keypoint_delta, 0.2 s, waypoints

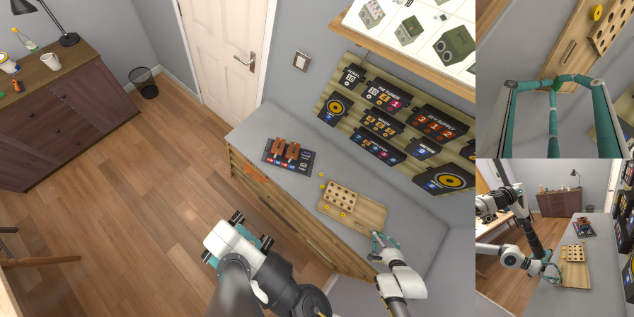R 680 1011 38, 27 76 60, 37 -65 66, 19, tips 0 -11 196, 18 5 198, -17 5 198. Base. Camera 1045, -1 91 41, 100 1 0

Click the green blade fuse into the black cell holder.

R500500500506490510494509490t500500500i486497496m513498496 B500500500
